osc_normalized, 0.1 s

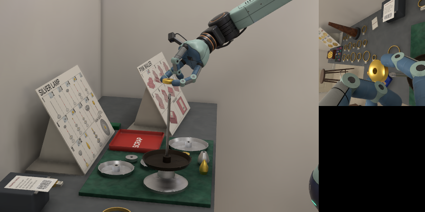R 526 157 336, 57 65 -50, -33 -38 -87, 36, tips 0 28 103, 22 11 147, -22 12 146. Base. Camera 406 1402 601, 11 -96 -27, -99 -12 4

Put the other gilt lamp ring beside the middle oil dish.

[0.100, -0.038, -0.027, 0.000, 0.000, 0.000, 0.71, 0.000, 0.000, 0.000, 0.000, 0.000, 0.000, 0.000, 0.000, 0.000, 0.000, 0.000, 0.000]
